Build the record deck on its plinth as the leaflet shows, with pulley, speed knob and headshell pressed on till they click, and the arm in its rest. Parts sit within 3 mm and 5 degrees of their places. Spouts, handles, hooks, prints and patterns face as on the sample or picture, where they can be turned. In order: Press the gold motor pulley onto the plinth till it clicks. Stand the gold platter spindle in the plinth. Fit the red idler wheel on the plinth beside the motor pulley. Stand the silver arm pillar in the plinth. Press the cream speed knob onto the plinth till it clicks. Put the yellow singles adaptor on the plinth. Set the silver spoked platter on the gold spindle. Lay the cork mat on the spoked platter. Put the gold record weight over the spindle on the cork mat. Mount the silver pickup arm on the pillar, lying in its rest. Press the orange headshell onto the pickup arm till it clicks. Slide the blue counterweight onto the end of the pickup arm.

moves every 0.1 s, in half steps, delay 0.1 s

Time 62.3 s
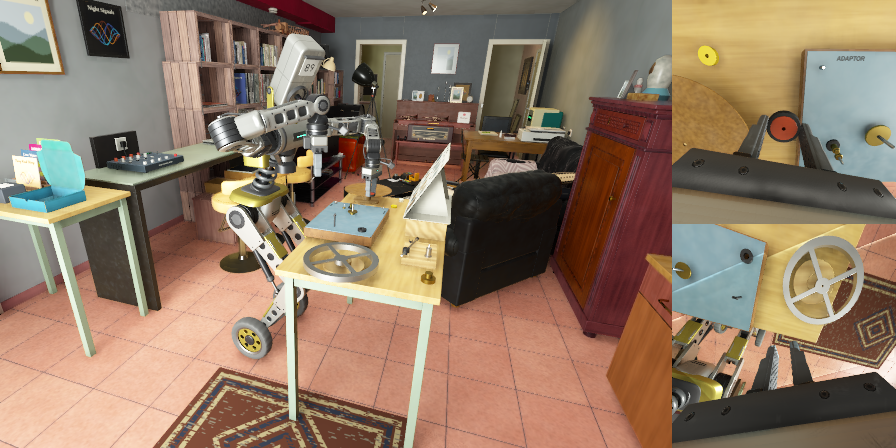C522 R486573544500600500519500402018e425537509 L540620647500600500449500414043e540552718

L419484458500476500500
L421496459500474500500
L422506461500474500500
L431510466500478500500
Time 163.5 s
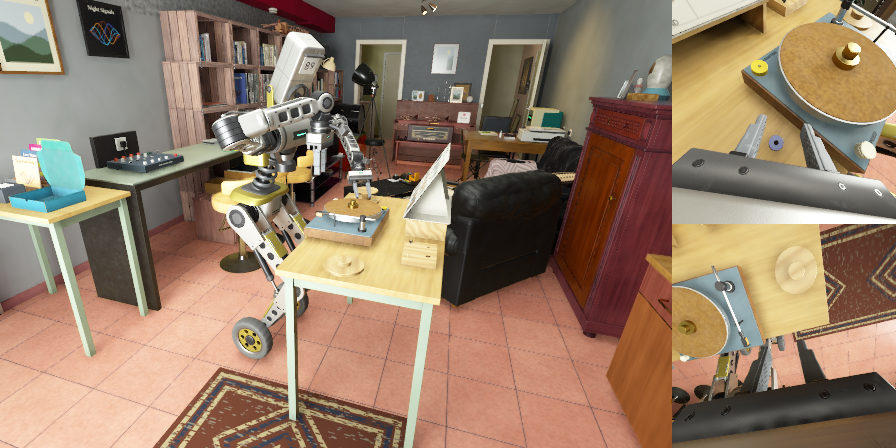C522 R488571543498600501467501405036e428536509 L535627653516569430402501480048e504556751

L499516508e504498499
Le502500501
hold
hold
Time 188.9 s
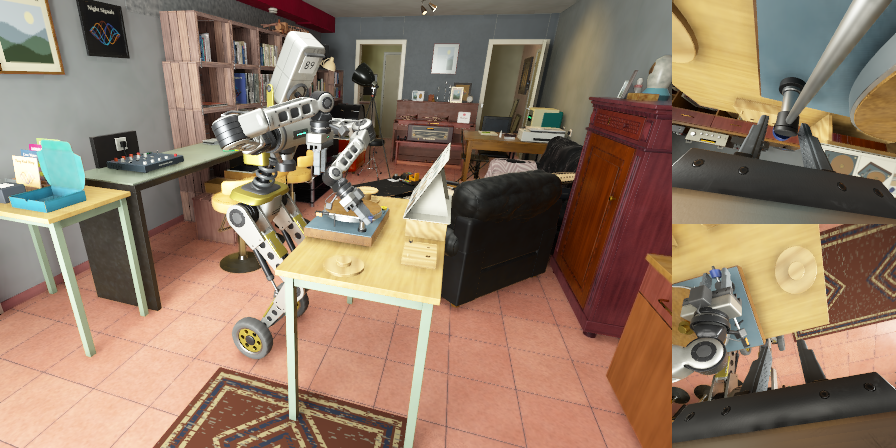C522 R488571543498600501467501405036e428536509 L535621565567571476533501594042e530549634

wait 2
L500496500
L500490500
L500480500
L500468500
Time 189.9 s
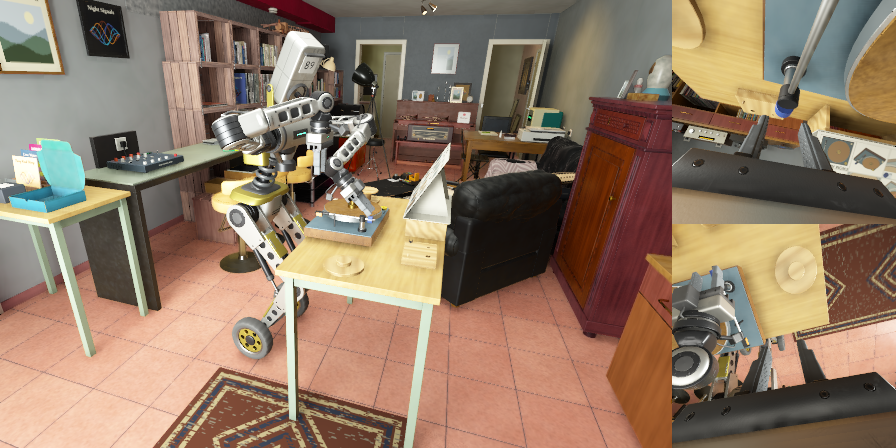C522 R488571543498600501467501405036e428536509 L535612566566572478530501595042e531543636

L510468546503472511500
L510474552502468513500
L511474556503466516500
L511476556503466518500
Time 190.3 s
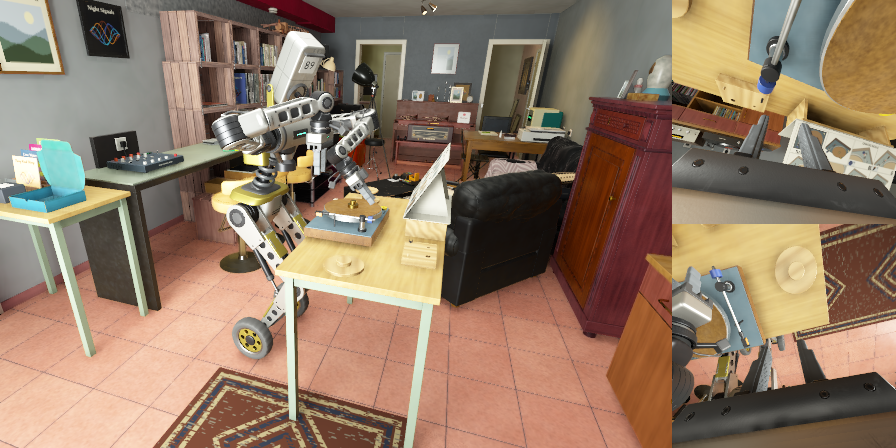C522 R488571543498600501467501405036e428536509 L537604575563578492512501599042e534539641

L509476556501466517500e521498537
L509476556499466516500
L509476554497466516500
L509474554497466514500
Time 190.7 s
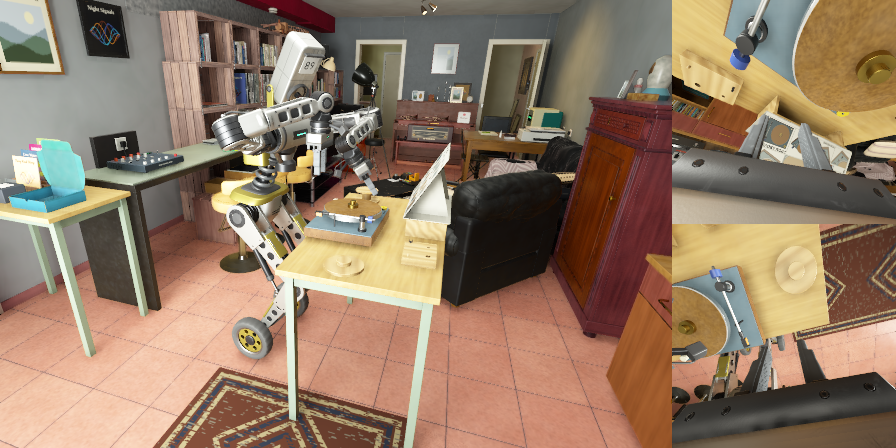C522 R488571543498600501467501405036e428536509 L539599588552585507486501599042e539538649

L509476554497468514500e515484543
L509476554495468515500e512472546
L508476551495466515500e511476548
L508478551493466515500e513488551
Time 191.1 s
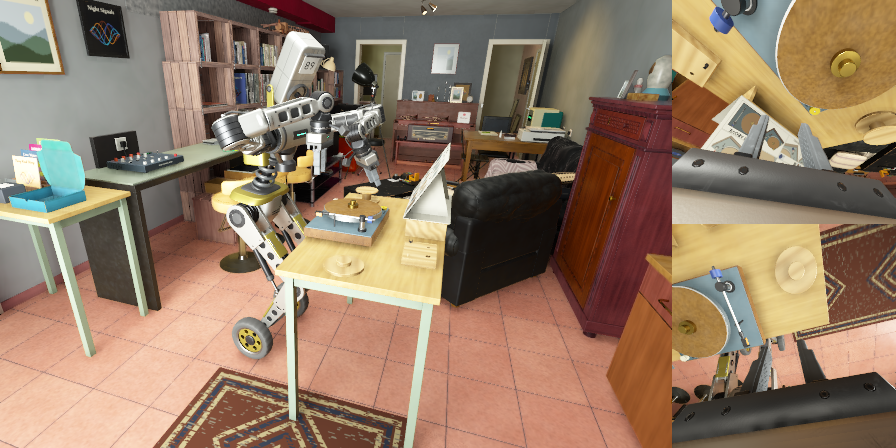C522 R488571543498600501467501405036e428536509 L541593599539591515462501592042e542534659

L508480551493466515500
L508478551491466514500
L509478549491466514500
L509478549490466511500
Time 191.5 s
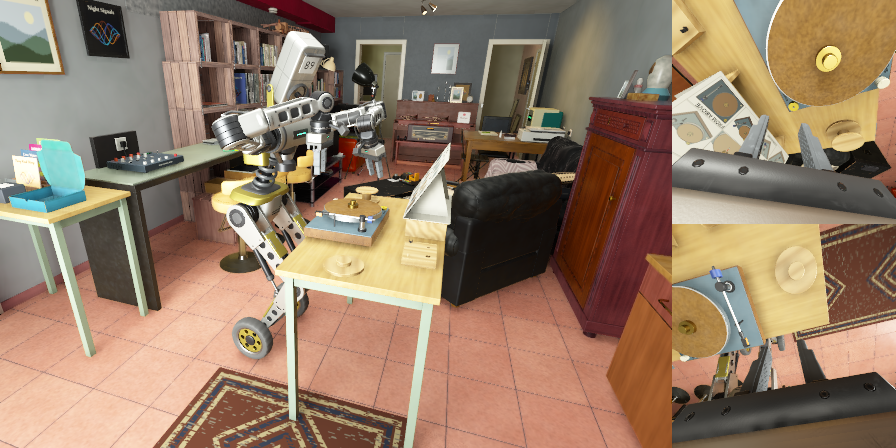C522 R488571543498600501467501405036e428536509 L543589611525595518439501579042e545533671

L509478549490466511500
L509480549488468511500
L509482547489468509500
L509480547489466509500
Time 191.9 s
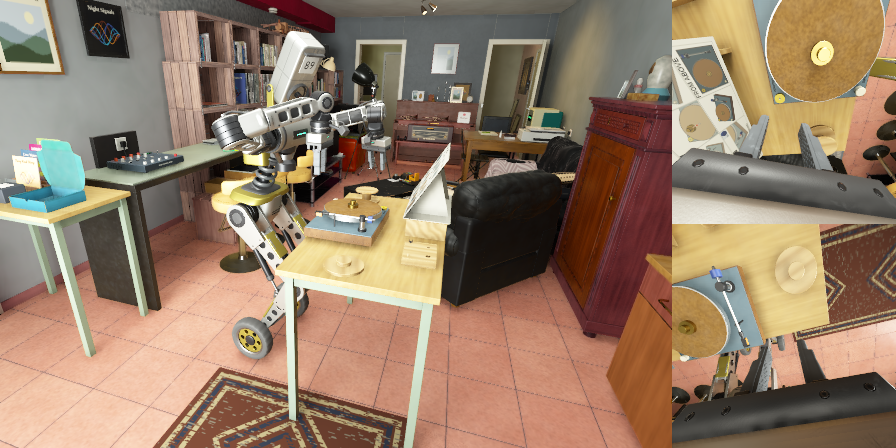C522 R488571543498600501467501405036e428536509 L545584621512598514421501562042e546533685

L511480548487466508500
L511482548487466508500
L510482546485468508500
L510482546485468506500
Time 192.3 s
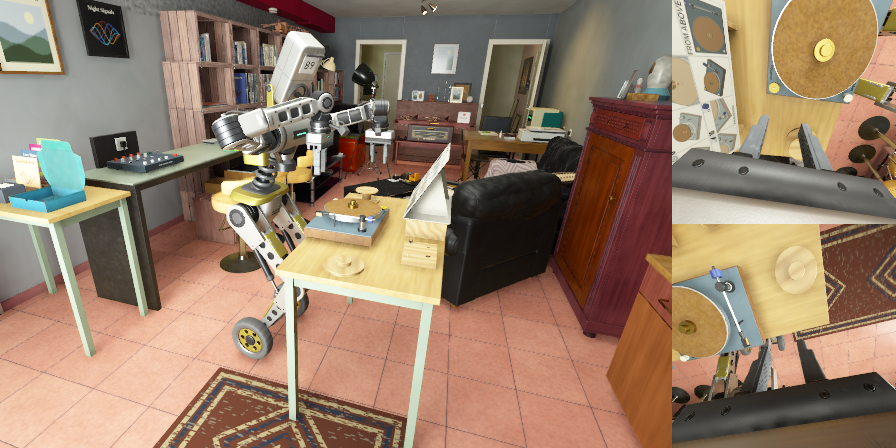C522 R488571543498600501467501405036e428536509 L547580632503600506408500539042e544534700

L512482546486466504500
L514482547486466504500
L514482547484466503500
L514484545485466501500
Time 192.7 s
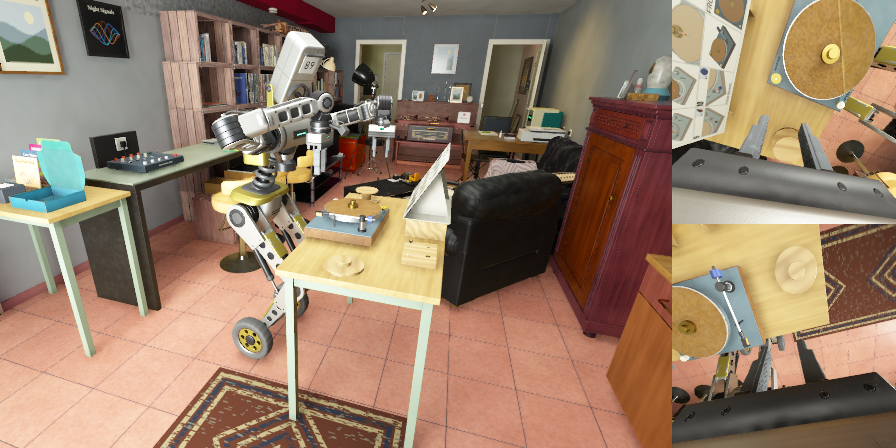C522 R488571543498600501467501405036e428536509 L550576642499600495401500515042e540536715

L513484544485468499500
L514484547484468499500
L514484545485468499500
L513486538488472498500
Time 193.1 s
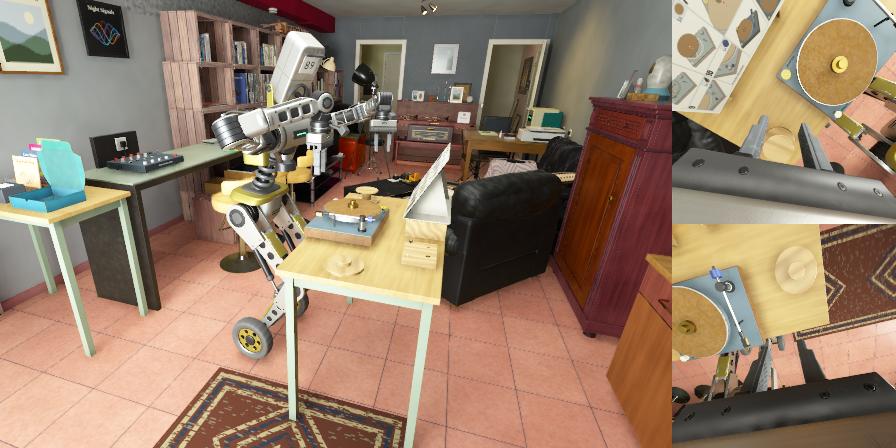C522 R488571542498600501467501405036e428536509 L553572652502598483401500490042e532539728

L509490528490480499500
L506492519494486498500
L504496512496492499500
hold
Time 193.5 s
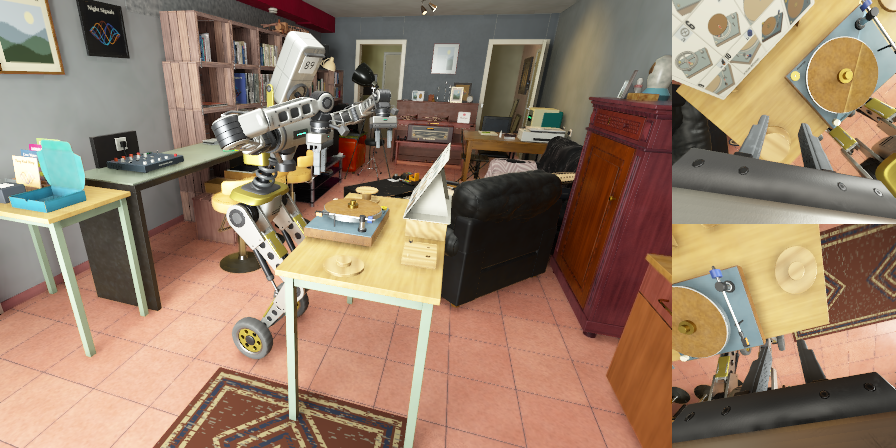C522 R488571543498600501467501405036e428536509 L555569659507597476404500473042e527542735

hold
hold
hold
hold
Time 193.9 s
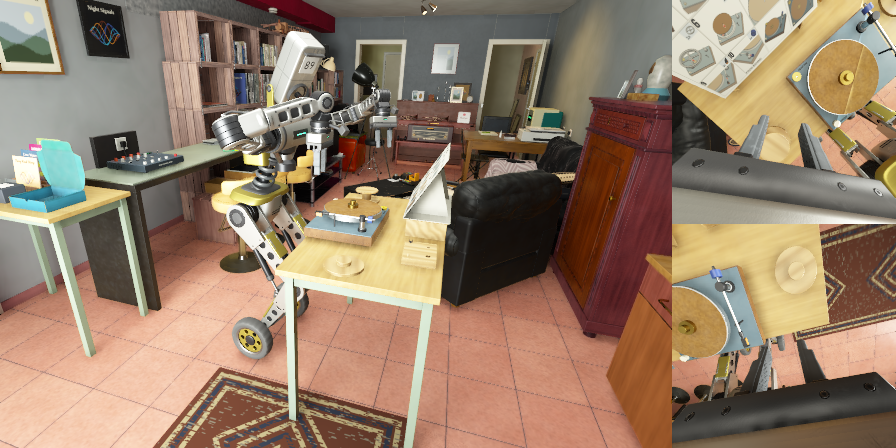C522 R488571543498600501467501405036e428536509 L555569659507597475404500472042e526542736

hold
hold
hold
hold
